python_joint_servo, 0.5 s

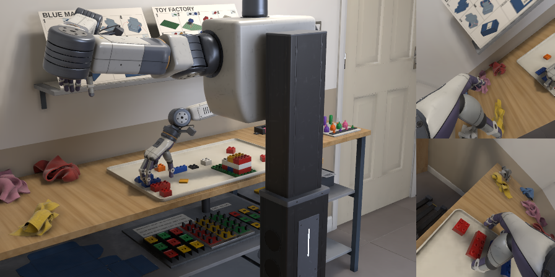R joints 54 14 -89 86 68 -45 -21, 425 114 48, 0 -1 -100, 0 100 -1, 83, tips 15 -2 124, 24 96 126, 7 96 125, -10 40 66, -21 39 59. L joints 67 106 -51 137 85 -66 37, 379 380 397, 0 0 -100, -100 0 0, 96, tips 15 12 123, 21 -106 124, 4 -106 125, -13 -107 122, -28 -104 102. Torso joints 785. Base. Camera -1052 956 658, 78 -56 -27, -59 -81 -3
right.servo_j([0.946, 0.241, -1.557, 1.498, 1.192, -0.790, -0.374])
right.gripper.move(0.083)
right.move_thumb(0.015, -0.002, 0.124)
right.move_index(0.024, 0.096, 0.126)
right.move_middle(0.007, 0.096, 0.125)
right.move_ring(-0.010, 0.040, 0.066)
right.move_little(-0.021, 0.039, 0.059)
left.servo_j([1.166, 1.855, -0.886, 2.389, 1.489, -1.157, 0.649])
left.gripper.move(0.096)
left.move_thumb(0.015, 0.012, 0.123)
left.move_index(0.021, -0.106, 0.124)
left.move_middle(0.004, -0.106, 0.125)
left.move_ring(-0.013, -0.107, 0.122)
left.move_little(-0.028, -0.104, 0.102)
torso.move(0.785)
base.move(0.000, 0.000, 0.000)

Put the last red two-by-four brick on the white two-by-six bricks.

right.servo_j([0.913, 0.231, -1.565, 1.443, 1.198, -0.754, -0.424])
right.gripper.move(0.071)
right.move_thumb(0.015, 0.006, 0.124)
right.move_index(0.024, 0.091, 0.126)
right.move_middle(0.007, 0.090, 0.125)
right.move_ring(-0.010, 0.041, 0.065)
right.move_little(-0.021, 0.039, 0.060)
left.servo_j([1.166, 1.856, -0.886, 2.389, 1.489, -1.155, 0.648])
